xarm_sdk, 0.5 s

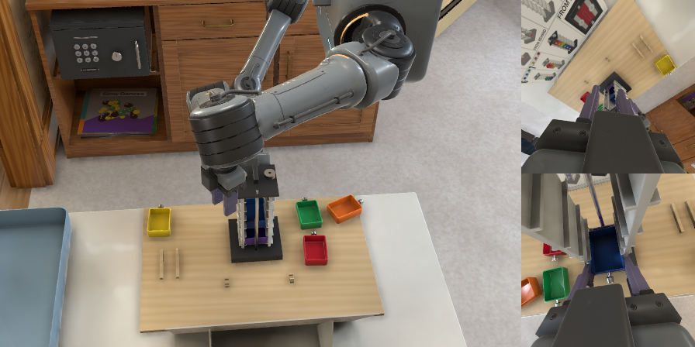R 238 10 98, 0 65 -76, 100 -1 0, 57. L 318 195 299, 0 0 -100, 55 -83 0, 32. Base. Camera 352 1223 1449, -8 -69 -72, -100 9 1
right.set_servo_cartesian([238.1, 10.3, 97.9, -179.7, -40.4, 89.4])
right.set_gripper_position(516)
left.set_servo_cartesian([318.3, 194.8, 299.5, 180.0, -0.2, 33.6])
left.set_gripper_position(289)
base.move(0.0, 0.0, 0.0)

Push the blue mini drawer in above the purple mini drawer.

right.set_servo_cartesian([238.5, 10.1, 98.2, -179.8, -40.4, 89.7])
right.set_gripper_position(615)
left.set_servo_cartesian([318.4, 194.7, 299.5, 180.0, -0.2, 33.6])
